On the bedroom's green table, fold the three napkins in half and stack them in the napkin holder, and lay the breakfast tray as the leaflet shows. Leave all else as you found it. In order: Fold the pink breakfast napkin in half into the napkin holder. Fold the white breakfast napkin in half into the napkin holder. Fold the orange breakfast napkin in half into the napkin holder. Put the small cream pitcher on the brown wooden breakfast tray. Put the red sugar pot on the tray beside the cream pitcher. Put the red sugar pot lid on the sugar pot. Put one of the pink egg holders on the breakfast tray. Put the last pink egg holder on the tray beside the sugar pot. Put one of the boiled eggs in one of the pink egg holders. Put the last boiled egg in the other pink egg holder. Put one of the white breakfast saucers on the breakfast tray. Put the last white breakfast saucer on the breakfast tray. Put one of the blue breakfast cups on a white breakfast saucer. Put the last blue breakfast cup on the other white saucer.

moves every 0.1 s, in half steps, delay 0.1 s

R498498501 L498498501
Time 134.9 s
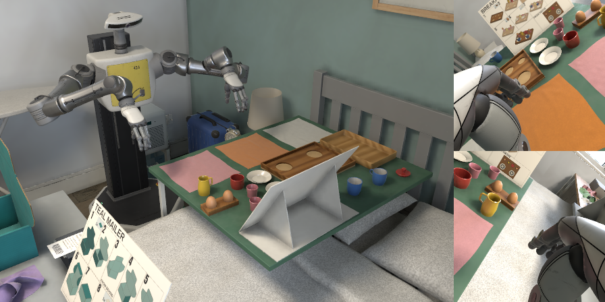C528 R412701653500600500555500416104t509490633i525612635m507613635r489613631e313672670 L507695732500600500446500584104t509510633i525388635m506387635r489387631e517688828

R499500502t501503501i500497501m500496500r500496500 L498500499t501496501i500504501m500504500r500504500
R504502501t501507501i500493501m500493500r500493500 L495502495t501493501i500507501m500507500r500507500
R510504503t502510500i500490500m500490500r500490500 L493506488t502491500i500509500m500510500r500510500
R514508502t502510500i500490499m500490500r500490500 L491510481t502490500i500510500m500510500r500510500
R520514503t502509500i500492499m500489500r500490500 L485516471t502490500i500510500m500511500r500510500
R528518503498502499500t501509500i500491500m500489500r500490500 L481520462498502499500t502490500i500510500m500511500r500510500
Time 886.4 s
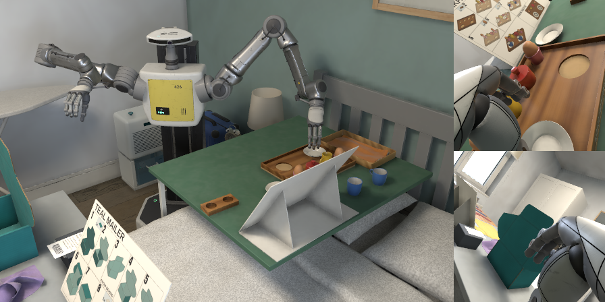C528 R347680672493581442489442419069t512508634i525594636m507593635r489594631e286646776 L593723694500600498513502599104t508515630i524388635m507383633r489382629e556613763

hold
L499498502
hold
L488488491498494499500
L472474472498484499500
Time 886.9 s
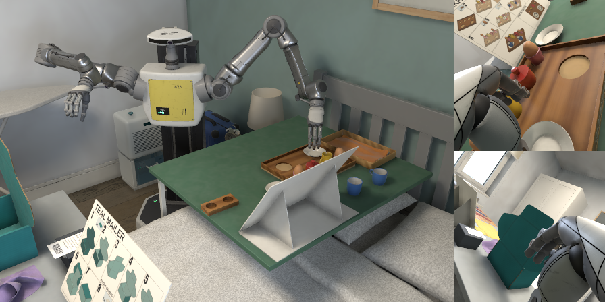C528 R347680672493581442489442419069t512508634i525594636m507593635r489594631e286646776 L593723693500600497511503599104t508515630i524388635m507383633r489382629e556612764

L458466454500476500500
L453470442500474500500
L454480438498474499500
L456484439498474499500
L456482439500476500500
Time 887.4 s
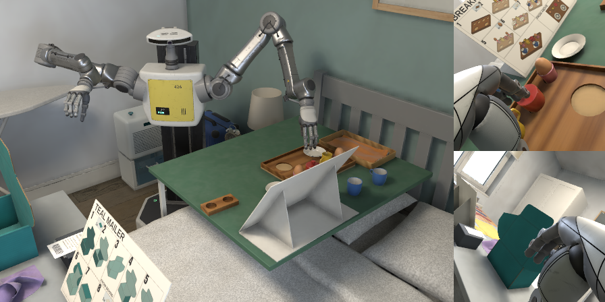C528 R347680671493581442489442419069t512508634i525594636m507593635r489594631e286646776 L581717678500600497488503599104t508515630i524388635m507383633r489382629e556612769

L457482437501476498500
L455482434499474498500
L456482433498474499500e543544476
L459488435498474499500e538540456
L460496434498472499500e543550445
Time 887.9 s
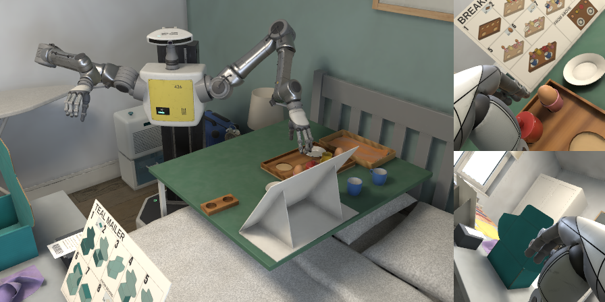C528 R347680672493581442489442419069t512508634i525594636m507593635r489594631e286646776 L570713660501600498464502593104t508515630i524388635m507383633r489382629e567623765

L460500432498472499500e552570435
L460506432498472499500
L462508432498470499500
L464508433499470498500
L465508435501470498500
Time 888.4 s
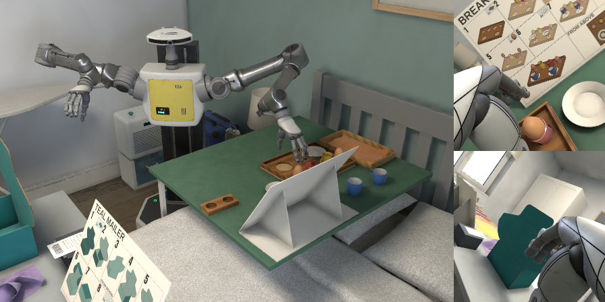C528 R347680672493581442489442419069t512508634i525594636m507593635r489594631e286646777 L559714641502600497440503580104t508515630i524388635m507383633r489382629e583655744

L464510433500470500500
L460516434501472498500
L460526438501476498500
L468542448501480498500
L479558461501486498500
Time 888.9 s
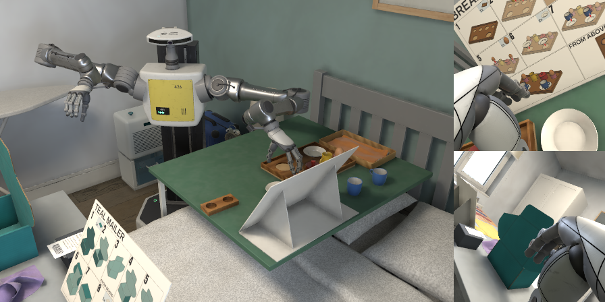C528 R347680671493581442489442419069t512508634i525594636m507593635r489594631e286646777 L550721625501600498422502563104t508515630i524388635m507383633r489382629e578689716

L488562476499492498500e481538470
L495556488
L499540498
L499526502
L499514502
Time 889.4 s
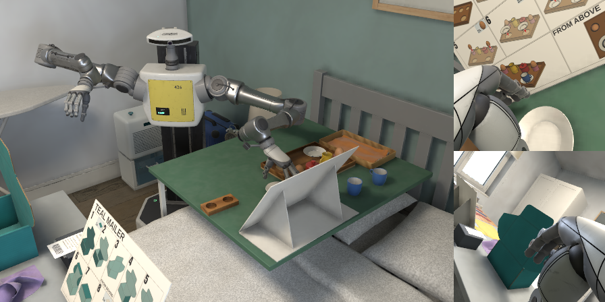C528 R347680672493581442489442419069t512508634i525594636m507593635r489594631e286646777 L549734621502600498420503560104t508515630i524388635m507383633r489382629e576696712

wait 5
L501498502
hold
hold
hold
L497502503t500501499i501494497m500498499r500498499
L497506503502500501500i501494497
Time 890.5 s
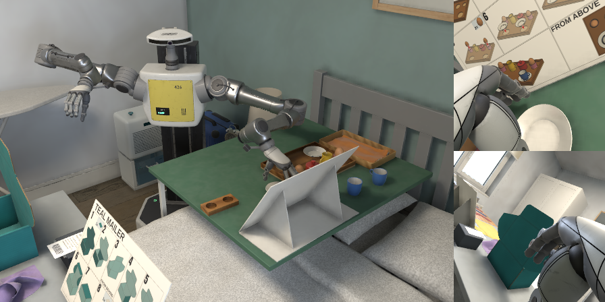C528 R347680672493581442489442419069t512508634i525594636m507593635r489594631e286646777 L549735621502600498420503560104t508515630i524387635m507383633r489382629e576696712

L497510503i501494497r500499499
L499512502i500495497
L499514502i500495497
L499514502i500495497
L499512502
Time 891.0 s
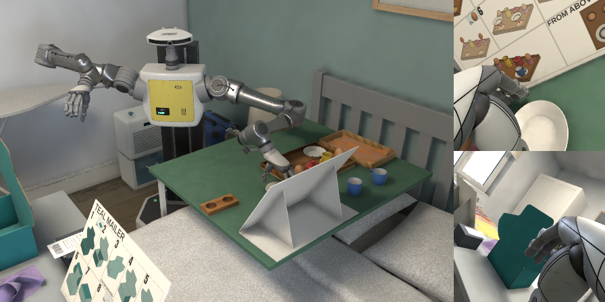C528 R347680672493581442489442419069t512508634i525594636m507593635r489594631e286646777 L548738621502600499420502560104t508516629i524386634m507381632r489381628e575698712

L499510502
L499508502
L499506502
hold
hold
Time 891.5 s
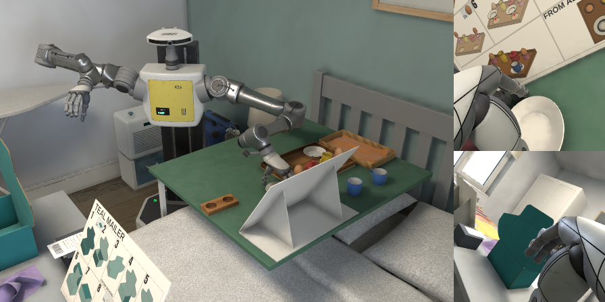C528 R347680672493581442489442419069t512508634i525594636m507593635r489594631e286646777 L548741621502600499420502560104t508516629i524385634m507381632r489381628e575699713

Li500504501m500502501r500501501
Lt500496503i500507502m500506503r500505503
Lt501493504m500509503r500508503
Lt501490504i501496499m500510502r500510502
Lt500499500m500504500r500504501
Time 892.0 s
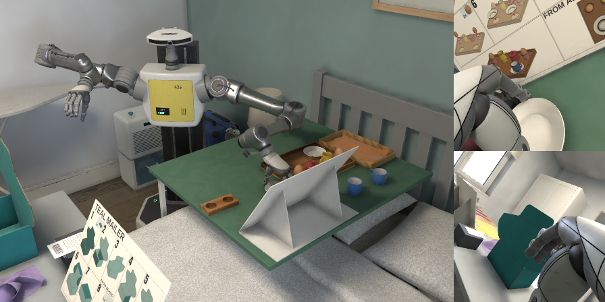C528 R347680672493581442489442419069t512508634i525594636m507593635r489594631e286646777 L548741621502600499420502560104t508512632i524394637m506390635r489389631e575699713

Lm500504500r500504500
Lt500497501i500499500m500500501r500504500
Lt500492502i500505501m500503500r500503500
Lt500492502m500503500
Lt500494502r500504500
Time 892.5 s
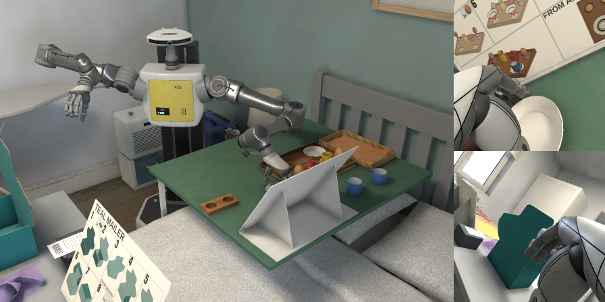C528 R347680672493581442489442419069t512508634i525594636m507593635r489594631e286646777 L548741621502600499420502560099t509508633i525392636m506393635r489394631e575699713

L499498502t500496501
Lt500495501
Lt500494501i500501500r500501500
Lt500495501
hold
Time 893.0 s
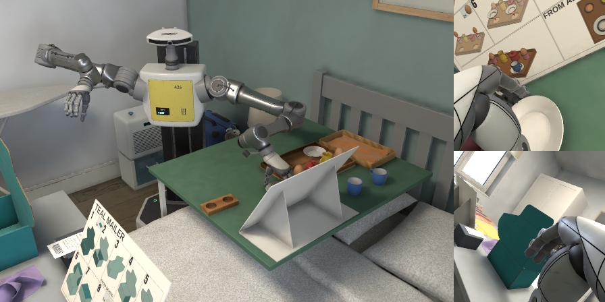C528 R347680671493581442489442419069t512508634i525594636m507593635r489594631e286646777 L548741621502600499420502560099t509508633i525392636m506394635r489396631e575699713

hold
L499496502
L499494502
L499492502
L499490502
L499488502
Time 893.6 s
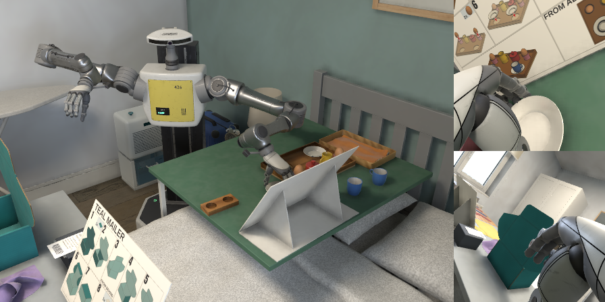C528 R347680671493581442489442419069t512508634i525594636m507593635r489594631e286646777 L548740621502600499420502560099t509508633i525392636m506394635r489396631e575699713

L499488502
hold
L499496502t499495501
Lt499495501
Lt499496501
L499496502t499496501
L499492504t499496501
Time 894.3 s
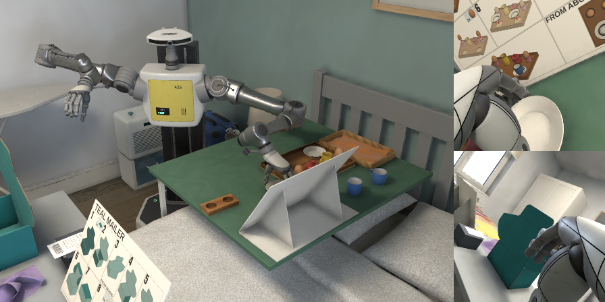C528 R347680671493581442489442419069t512508634i525594636m507593635r489594631e286646777 L548739621502600499420502560099t509508633i525392636m506394635r489396631e575698712

L499486504t499495501
L496478507t499495501
L492472514t499495501
L485472527500498500500t499496501
L479478540500494500500t499496501
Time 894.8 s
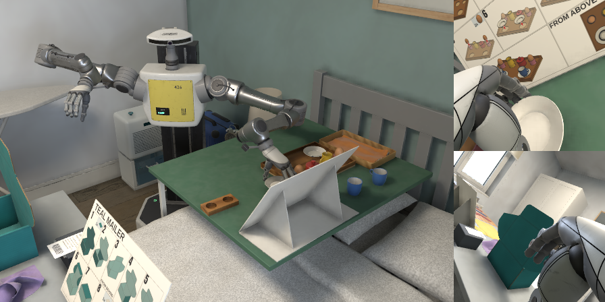C528 R347680671493581442489442419069t512508634i525594636m507593635r489594631e286646777 L546734624502600499420503559099t509508633i525392636m506394635r489396631e576696713

L477482550500490500500t499496501e506486508
L476484552500488500500t499495501e505478505
L479488550500486500500t499495501e507466506
L484492554502484501500t499496501e508460508
L485496556502484501500t499496501e506464508
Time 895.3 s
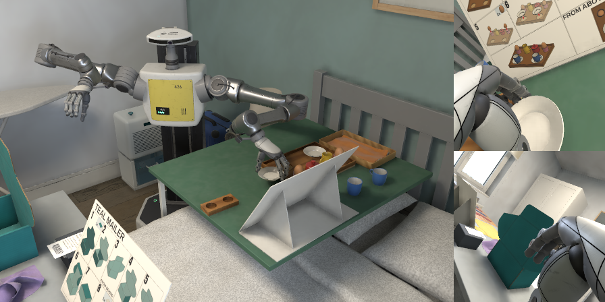C528 R347680672493581442489442419069t512508634i525594636m507593635r489594631e286646777 L541731637502600498413503550099t509508633i525392636m506394635r489396631e578689716

L487496557502482501500t499496501e505464505
L494496556502482501500t499495501e507464512
L502496554502482501500t499495501e506458516
L516498550502482501500t499496501e507454522
L529498547502482501500t499496501
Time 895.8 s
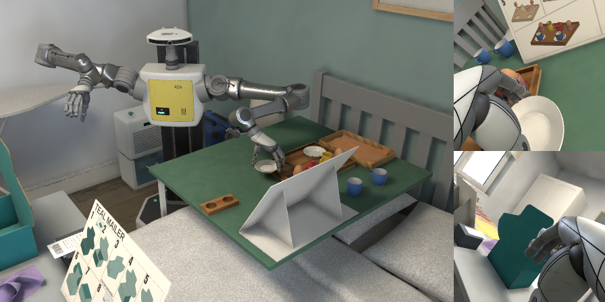C528 R347680671493581442489442419069t512508634i525594636m507593635r489594631e286646777 L541730651503600498406503535099t509509633i525392636m506394635r489396631e581678721

L536500545502482501500t499496501
L538498543502482501500t499495501i499501500
L542500538502484501500t499496501
L543502534500484500500t500497500i500501500r500498500
L546504529500486500500t500498500
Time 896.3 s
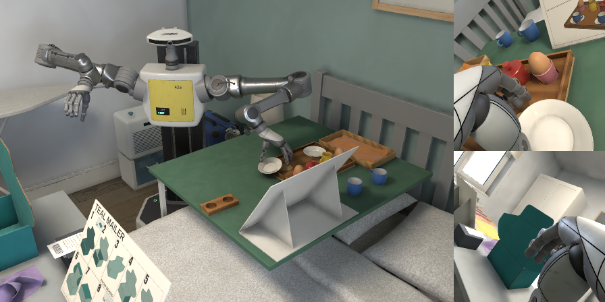C528 R347680672493581442489442419069t512508634i525594636m507593635r489594631e286646777 L551731662502600499402503520096t509507634i524393636m506396635r489396631e584668733

L540504521500490500500t500496501
L522502512t500497500i500501500
Lt500498500
L499498502501500498500t499504499i500499500m500499500r500499500
Lt500502499i500499500
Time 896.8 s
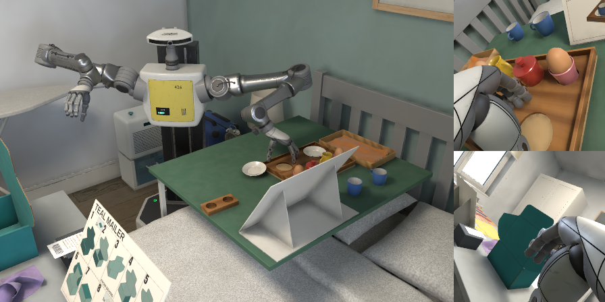C528 R347680671493581442489442419069t512508634i525594636m507593635r489594631e286646777 L556732664503600499401503515092t510503635i525394636m506396635r489394631e584664737

Lt500499500i500501500m500499500
Lt500496500
L499498502500504500500t499502499i500497499m500496499r500496499
L498496499500508500500t498510497i500490497m500490498r500490498
L496494499500514500500t498514496i500487496m500488497r500488497
L494492498499522502500m500491498
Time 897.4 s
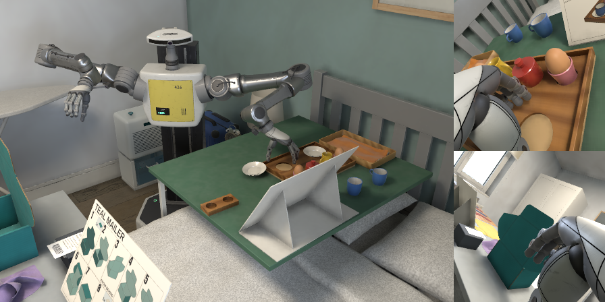C528 R347680672493581442489442419069t512508634i525594636m507593635r489594631e286646777 L556731664503600500402503519104t509509633i525388634m507388634r489387630e584663738

L493490496499530502500
L493488494499534502500
L491488494499536502500
L491490494499536502500
L493490494499536502500
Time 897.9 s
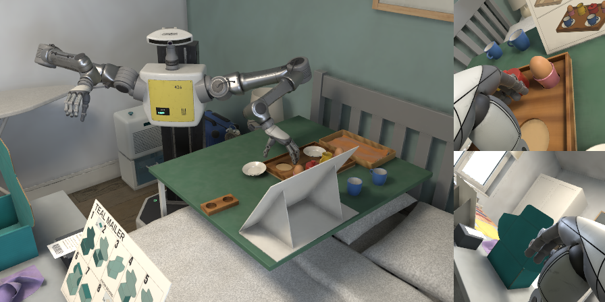C528 R347680672493581442489442419069t512508634i525594636m507593635r489594631e286646777 L554729662501600500412501547104t508516630i525382632m507382633r489381628e583655744

L493488496499536502500
L488490497501536502500
L485492496501536502500
L483494495499536502500
L478494496499536502500
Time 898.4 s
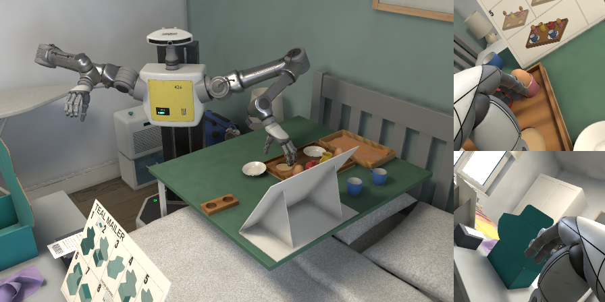C528 R347680672493581442489442419069t512508634i525594636m507593635r489594631e286646777 L551727660500600501432500574104t508516630i525382632m506382633r489381628e581647750

L476496498499536502500
L476498498499536502500
L474498497500536500500
L474498497500534500500
L474498497499534502500
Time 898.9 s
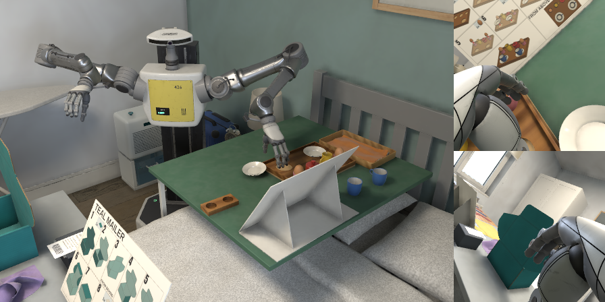C528 R347680672493581442489442419069t512508634i525594636m507593635r489594631e286646777 L544727659500600501461499592104t508516630i525382632m507382633r489381628e580644753

L473498499499536502500
L471500501499536502500
L468502504501536502500
L463504509502536501500
L460506510502536501500
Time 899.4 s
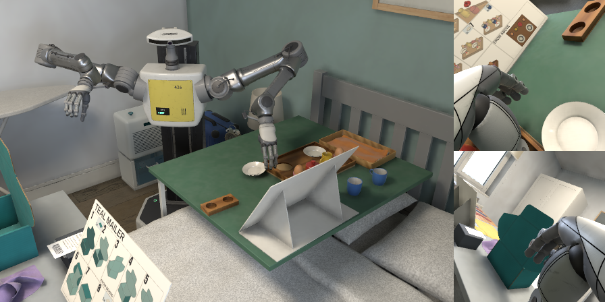C528 R347680672493581442489442419069t512508634i525594636m507593635r489594631e286646777 L536728659500600502493498600104t508516630i525382632m507382633r489381628e579643753

L458508512502536501500
L460510512501532502500
L468514510501522502500
L480518507500512500500
L488516505
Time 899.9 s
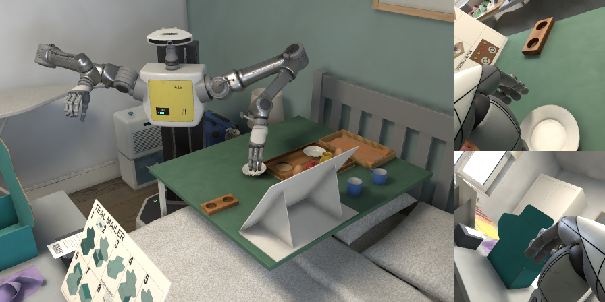C528 R347680672493581442489442419069t512508634i525594636m507593635r489594631e286646777 L527731661501600503520496598104t508516630i525382632m507382633r489381628e581646751

L495510503
L499504502
hold
hold
L499502502
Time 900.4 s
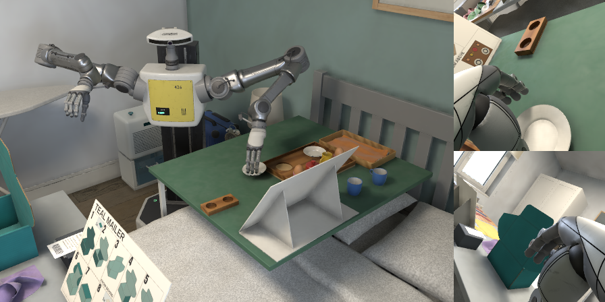C528 R347680672493581442489442419069t512508634i525594636m507593635r489594631e286646777 L526733662501600503521497598104t508516630i525382632m507382633r489381628e581647750

L499508502
L499512502
L499516502
L499516502
L499516502
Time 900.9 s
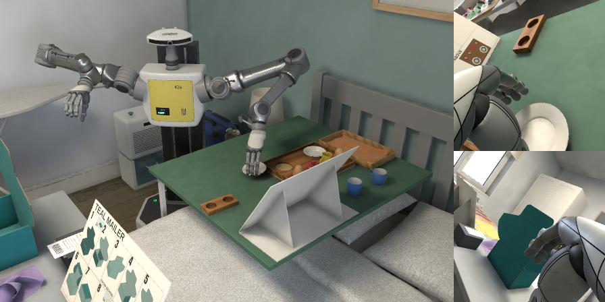C528 R347680672493581442489442419069t512508634i525594636m507593635r489594631e286646777 L526736662501600503521497598104t508516630i525382632m507382633r489381628e582650749

L499516502
L499514502
L501510502
L501506502
L499502502
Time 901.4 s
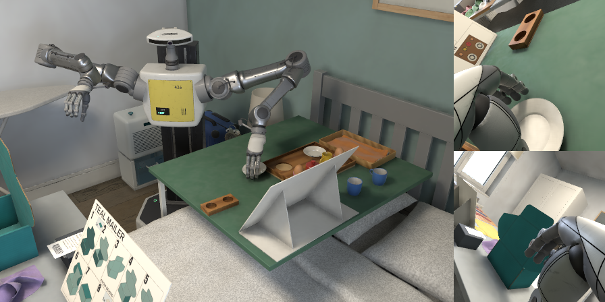C528 R347680671493581442489442419069t512508634i525594636m507593635r489594631e286646777 L526740662501600503521497598104t508516630i525382632m507382633r489381628e583652747

hold
hold
Lt500497501i500502501m500502501r500501501
Lt501493503i500506503m500506503r500505503
Lt501491504i500509504m500509503r500508503
Lt501490502i500511502m500505501r500510502
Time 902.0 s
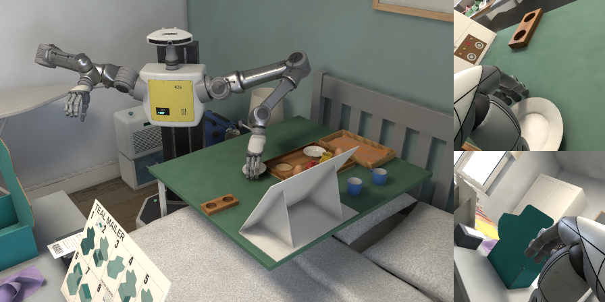C528 R347680672493581442489442419069t512508634i525594636m507593635r489594631e286646777 L526741662501600503521497598104t509510633i525387634m506387635r489386630e583653747

Lt500499500i500504501m500505500r500504501
Lt499504499m500505500r500503500
Lt499500500i500502501m500501500r500505500
Lt500495501i500504501
Lt500494501
Lt500493502i500506501m500503501
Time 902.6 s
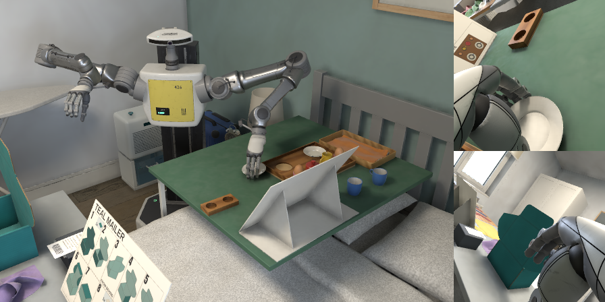C528 R347680672493581442489442419069t512508634i525594636m507593635r489594631e286646777 L526741661501600503521497598099t509507633i525393636m506391635r489394631e583653747

Lt500494502
Lt500494501m500503500r500502500
Lt500493502
Lt500493502
Lt500493501m500501500r500502501
Lt500492502i499504500
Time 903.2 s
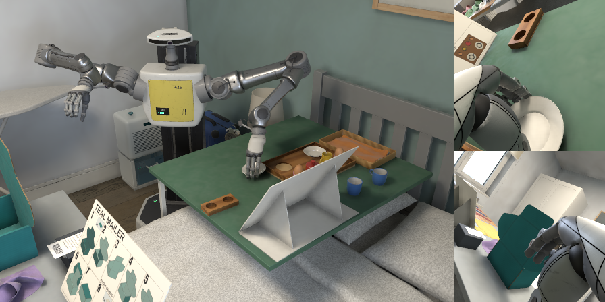C528 R347680672493581442489442419069t512508634i525594636m507593635r489594631e286646777 L526740662501600503521497598099t509508634i525394636m506394635r489395631e583653747

hold
Lt500494501r500501500
hold
hold
L499500502t500495501
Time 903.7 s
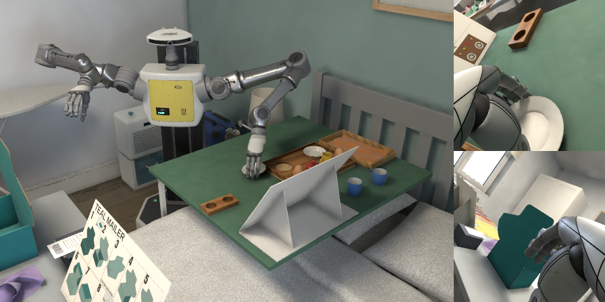C528 R347680672493581442489442419069t512508634i525594636m507593635r489594631e286646777 L526741662501600503521496598097t509507634i525394635m506393635r489396631e583653747

Lt499496501
L499498502t499496501
L499496502t499496501
L499494502t499496501m501500500
L499492502t499496501
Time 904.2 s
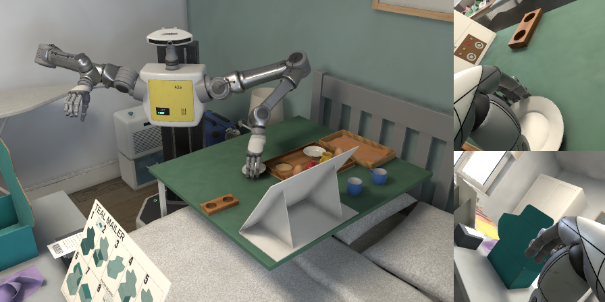C528 R347680671493581442489442419069t512508634i525594636m507593635r489594631e286646777 L526740662501600503521496598098t509508634i525394635m507394635r489396631e583653747

L499490502t499496501i499503501r501500500
L499488502
L499488502
L499490502t500495501m499500500
Lt500495501
